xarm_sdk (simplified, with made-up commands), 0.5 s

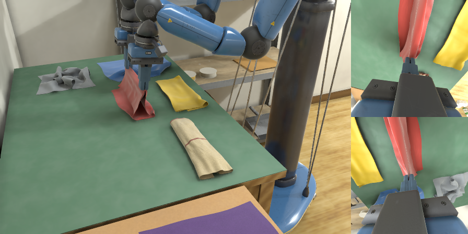R 535 -97 900, 13 0 -99, 99 0 13, 2. L 536 87 901, 13 0 -99, -99 1 -13, 2. Base. Camera 767 962 1312, -31 -81 -50, -93 36 -2
right.set_servo_cartesian([535.0, -97.3, 900.5, 172.3, -0.1, 89.8])
right.set_gripper_position(20)
left.set_servo_cartesian([535.9, 86.9, 901.0, -172.4, -0.2, -90.6])
left.set_gripper_position(14)
base.move(0.0, 0.0, 0.0)

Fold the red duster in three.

right.set_servo_cartesian([514.1, -98.0, 907.1, 170.4, 0.0, 89.8])
right.set_gripper_position(0)
left.set_servo_cartesian([514.5, 87.3, 907.1, -170.3, 0.2, -90.6])
left.set_gripper_position(0)
base.move(0.1, 0.0, 0.0)
